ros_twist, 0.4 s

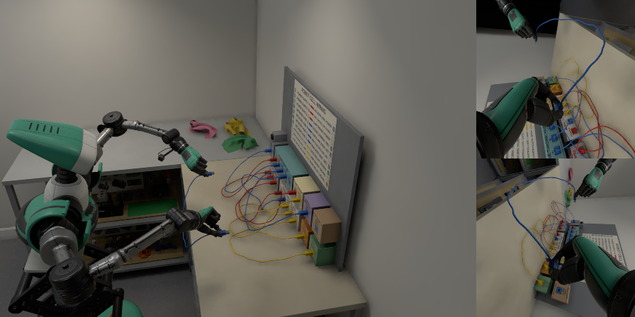R 587 -254 205, 70 -6 -71, 9 100 0, 2, tips 15 36 124, 16 60 125, 7 45 63, -10 43 56, -22 42 51. L 595 152 207, 71 4 -70, -5 100 1, 3, tips 15 -34 124, 17 -58 126, 7 -45 63, -10 -43 56, -22 -42 51. Base. Camera 443 -1318 1091, 17 86 -48, 98 -20 -1

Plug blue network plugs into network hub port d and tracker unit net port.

right_twist: {linear: {x: 0.053, y: 0.054, z: -0.021}, angular: {x: -0.01, y: 0.00, z: 0.11}}
right_gripper: {position: 0.000}
right_thumb: {thumb_x: -0.001, thumb_y: -0.022, thumb_z: 0.007}
right_index: {index_x: -0.004, index_y: 0.022, index_z: 0.008}
right_middle: {middle_x: 0.000, middle_y: 0.000, middle_z: 0.000}
right_ring: {ring_x: 0.000, ring_y: 0.000, ring_z: 0.000}
right_little: {little_x: 0.000, little_y: 0.000, little_z: 0.000}
left_twist: {linear: {x: 0.052, y: -0.055, z: -0.019}, angular: {x: -0.02, y: 0.00, z: -0.10}}
left_gripper: {position: 0.000}
left_thumb: {thumb_x: 0.003, thumb_y: 0.008, thumb_z: 0.003}
left_index: {index_x: -0.001, index_y: -0.006, index_z: 0.003}
left_middle: {middle_x: 0.000, middle_y: 0.000, middle_z: 0.000}
left_ring: {ring_x: 0.000, ring_y: 0.000, ring_z: 0.000}
left_little: {little_x: 0.000, little_y: 0.000, little_z: 0.000}
cmd_vel: {linear: {x: 0.000, y: 0.000}, angular: {z: 0.000}}
